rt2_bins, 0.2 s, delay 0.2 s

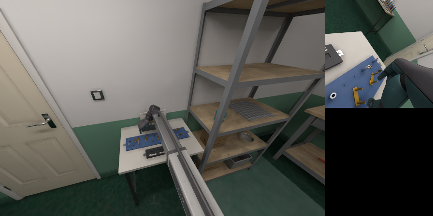R 708 399 111, 17 4 -98, -53 84 -6, 27, tips 15 16 122, 15 79 123, 6 36 87, -8 31 78, -18 32 70. Base. Camera 43 180 783, 84 8 -53, 9 -100 0

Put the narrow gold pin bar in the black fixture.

0 123 147 116 129 125 151 181 128 128 128 128 128 128 128 128 128 128 128 128 128 128 128 128 128 128
